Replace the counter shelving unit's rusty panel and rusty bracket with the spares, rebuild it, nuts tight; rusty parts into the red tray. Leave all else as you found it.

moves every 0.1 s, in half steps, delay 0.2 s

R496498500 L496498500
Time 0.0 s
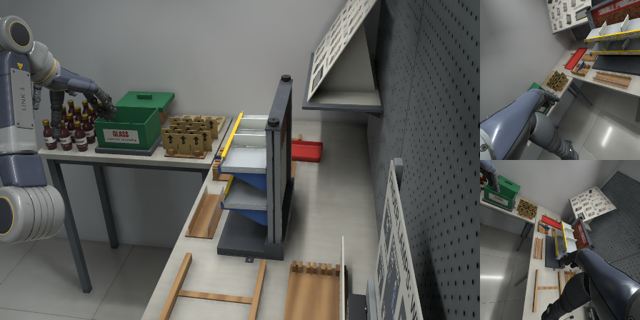C531 R407609472500600500562500579096t515488623i521606624m504606625r487607622l472604602e402617404 L362627554500600500438500421096t515512623i521394624m504394625r487393622l472396602e281601572

hold
Li501500500r500511501l500502501
Li502500500m501500500r500542494l502524507
Li502500500m502500500r502563467l506554496
Lr503549448l507560468
Ll505537455
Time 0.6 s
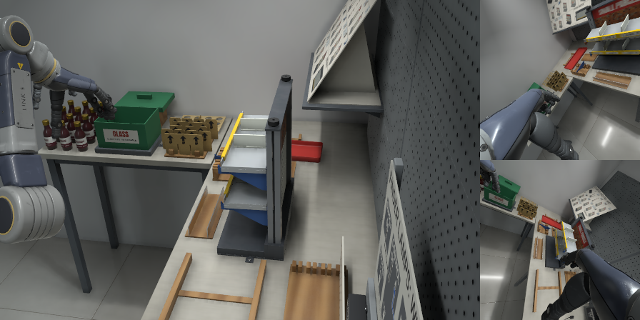C531 R407609472500600500562500579096t515488623i521606624m504606625r487607622l472604602e402617404 L362627554500600500438500421096t515512623i523395624m505394625r488439612l474425609e281601572

Lr501503481l501510466
Ll500500486
Lr500500498l500498495
Lr500499496l500499497e506512502
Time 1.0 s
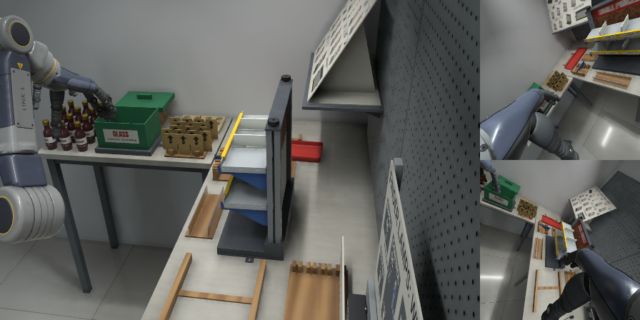C531 R407609472500600500562500579096t515488623i521606624m504606625r487607622l472604602e402617404 L362627554500600500438500421096t515512623i523394624m506394625r490460570l478462563e281601572

Le516526503
Lr500500498e522538503
Lr500500499
hold
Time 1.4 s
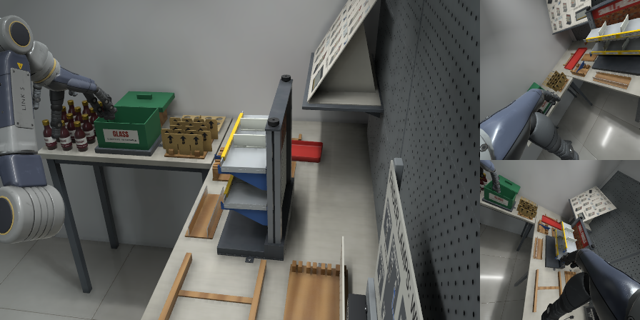C531 R407609472500600500562500579096t515488623i521606624m504606625r487607622l472604602e402617404 L362627554500600500438500421096t515512623i523394624m506394625r490460567l478461560e284606572

hold
hold
B501501498
B505505493
B510510486
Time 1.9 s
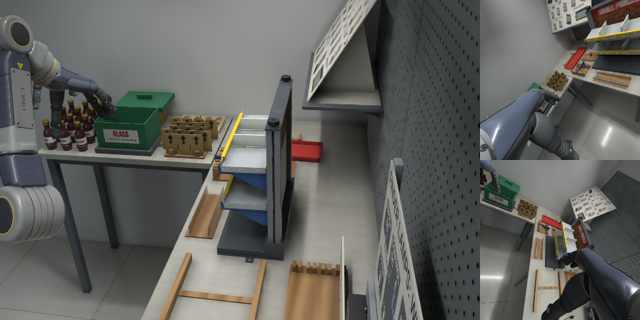C531 R407609472500600500562500579096t515488623i521606624m504606625r487607622l472604602e402617404 L362627554500600500438500421096t515512623i523394624m506394625r490460566l478461560e285607573

B515514479
B521519472
B526524464
B531528458
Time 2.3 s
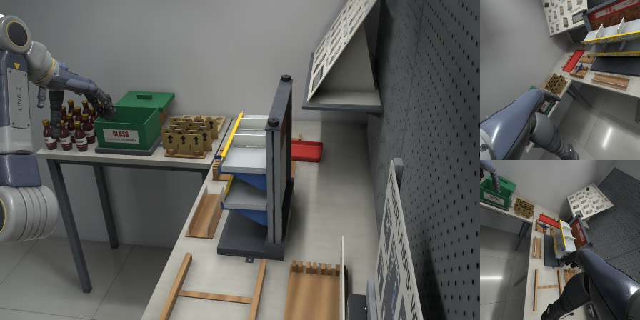C531 R407609473500600500566500575096t515488623i521606624m504606625r487607622l472604602e398617406 L367627558500600500433500425096t515512623i523394624m506394625r490460566l478461560e291607581

B535531452
B539534447
B542537442
L498500500 B546539437
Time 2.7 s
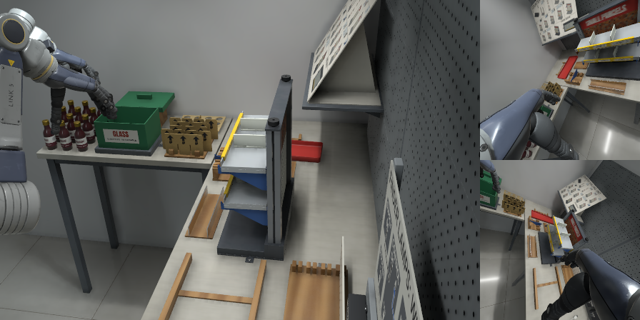C531 R407609476500600500577500564096t515488623i521606624m504606625r487607622l472604602e388617410 L380627565500600500423500436096t515512623i523394624m506394625r490460566l478461560e308607599

B549542434
B551544431
B552545429
B553545428
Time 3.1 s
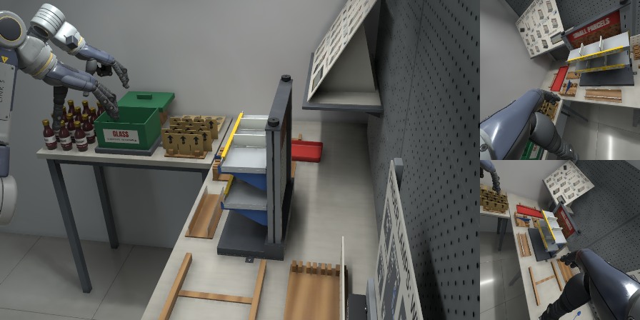C531 R408609479500600500588500548096t515488623i521606624m504606625r487607622l472604602e376617418 L399627572500600500412500453096t515512623i523394624m506394625r490460566l478461560e336607620

B554546427
B554546427
B553545428
B552544430
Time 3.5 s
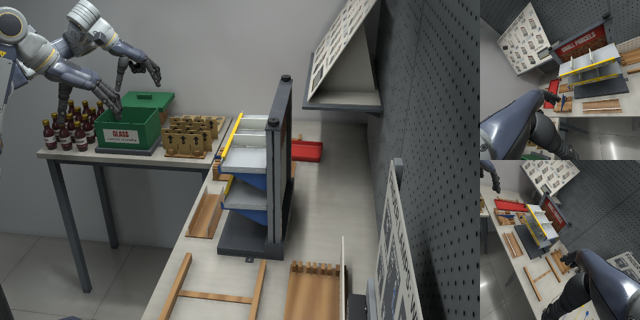C531 R410609482500600500596500527096t515488623i521606624m504606625r487607622l472604602e365617430 L422627575500600500404500474096t515512623i523394624m506394625r490460566l478461560e371607635

B550543433
B547541436
B544538440
B541535444
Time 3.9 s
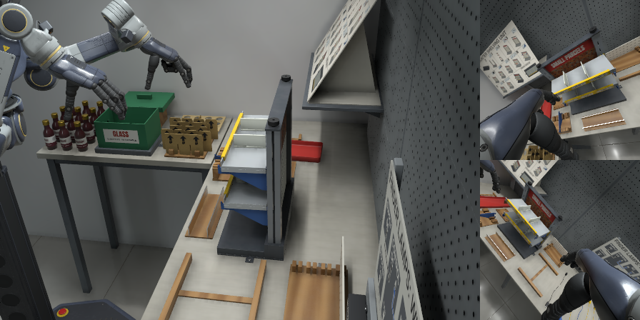C531 R412609485500600500600500506096t515488623i521606624m504606625r487607622l472604602e357617443 L444627573500600500400500494096t515512623i523394624m506394625r490460566l478461560e406607642

B537532449
B532529455
B528525462
B523521468
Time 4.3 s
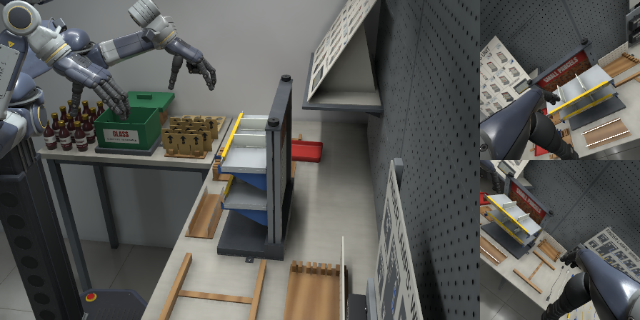C531 R414609486500600500600500490096t515488623i521606624m504606625r487607622l472604602e353617453 L459627568500600500401500510096t515512623i523394624m506394625r490460566l478461560e433607643

B518517475
B512512482
B507507490
hold
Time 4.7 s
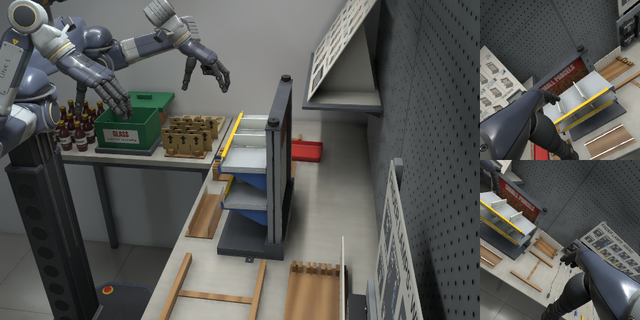C531 R416609487500600500598500483096t515488623i521606624m504606625r487607622l472604602e352617458 L467627565500600500402500518096t515512623i523394624m506394625r490460566l478461560e445607642

hold
hold
hold
hold
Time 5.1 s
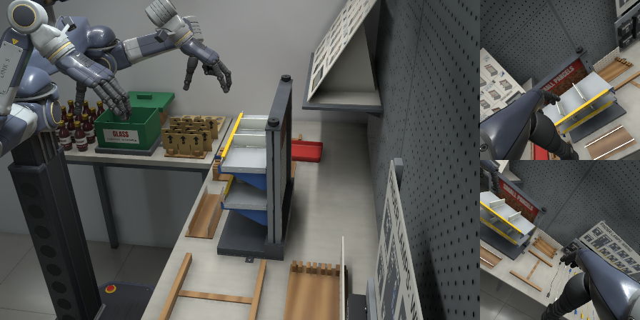C531 R415609487500600500598500482096t515488623i521606624m504606625r487607622l472604602e352617459 L467627564500600500402500519096t515512623i523394624m506394625r490460566l478461560e448607641

hold
hold
hold
hold
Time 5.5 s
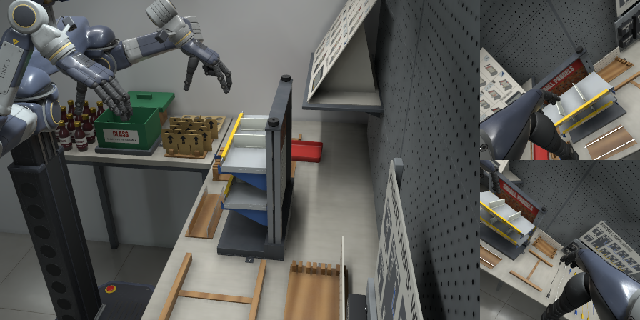C531 R416609487500600500598500482096t515488623i521606624m504606625r487607622l472604602e352617459 L467627565500600500402500518096t515512623i523394624m506394625r490460566l478461560e448607641

R507506515498500496500t500505501i500495501m500494500r500494500l500496502e490500499 L501502510502506498500t500495501i500509501m500506500
R520518529499500490500t500512501i500488501m500488500r500488500l500491505e478496503 L509508519502512494500t500488501i500515501m500512500
R533530546497500484500t500512501i500487501m500488500r500488500l500493504e480504501 L516514529505522492500t500488501i501513500m500512500
R542540561495500480500t500512500i500489500m500488500r500488500l501494503e502514498 L521516540507528490500t500487500i501511500m500512500
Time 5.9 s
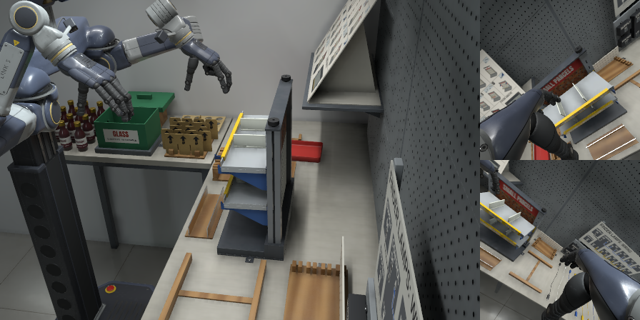C531 R418611489503600500598497482091t515494624i521599626m504600625r488600622l472600605e350616460 L468628566502600501403501523089t515506624i523404626m506400625r490460566l478461560e448608644

R548546567495500478500t500512500i500489500m500488500r500488500l501490503e522522495 L523520544509532487500t500488500i500512500m500512500
R551548570496500476500t500512500i500489500m500488500r500488500l500489502e532520496 L523522544509534487500t500487500i500513500m500512500
R553548570496500474500t500512500i500489500m500488500r500488500l500489501 L523522542509534487500t500488500i500512500m500512500
R551550570496500474500t500505500i500498500m500499500r500495500 L523520542509532487500t500489500i500512500m500512500
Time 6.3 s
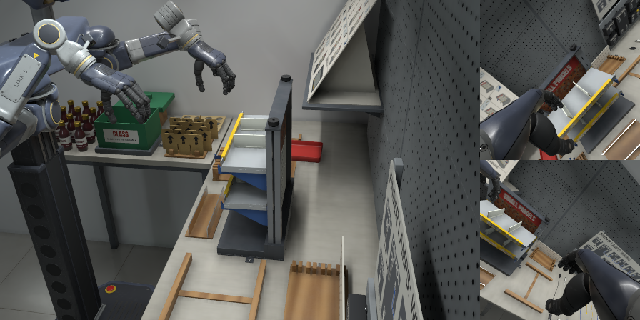C531 R429621503519598496596481482059t515510624i521583626m504584625r488584622l473587609e353620459 L474632575512599506411508546057t515490624i524420625m506416625r490460566l478461560e447614656

R551550570496500474500t501521497i500490499m500495499r500496500l500494500 L523520544507532486500t500490500i500507500m500512500
R551550570496500474500t500502500i500497500m500496500r500498500 L523520544507534488500t500491500i500505500m500507500
R551550570496500474500t500505499i500495499 L525522544509534489500t500497500i500503500m500505500
R553550570496500474500t499493501i500501500e587492518 L525522544509534487500t500497500m500503500e473536550
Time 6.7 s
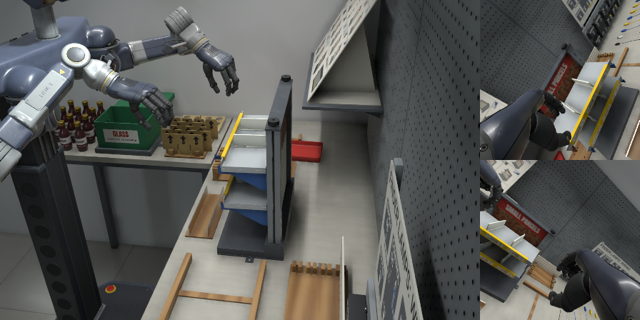C531 R442632517537592492591462483035t516525623i521574625m504577625r488577622l472579609e365621459 L480637583523597508427512567032t515477624i524431625m506430625r490460566l478461560e443622669

R553550570496500472500i500501500e598494529 L523522544509534487500t500497499i500502499m500502499
R549550571494500470500 L523522544509534487500t501486497i499507499m500506498r500500498l501500498
R546550569494502468500 L523522544509534487500t500497500i500502500m500502500r500500499l501500499
R544550567494502466500 L523522544509534487500t501490498i499505499m500505499r500500498l500500498
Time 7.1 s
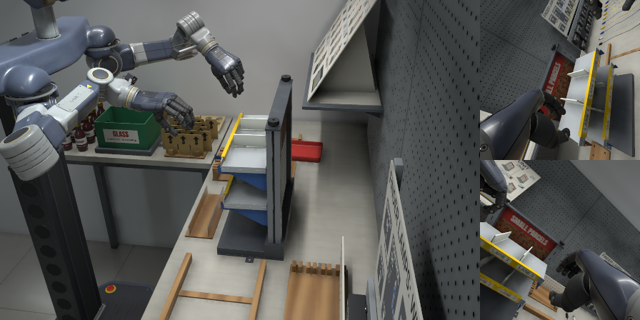C531 R455643532556582489581443485041t515519624i521575625m504575625r488576622l472578609e386621465 L487642593535593507448513584021t515471623i524435625m506434624r490460566l479461560e438631679

R538546565492500463500e598538567 L523522544509534487500t499505501i500496500m500498501r500500501l500500501
R532542560492500463500 L525520542509534487500i500496501
R524538554492500463500 L523520542509534487500i501496501
R519534549494500464500 L523522542509534487500t500503501e479526515
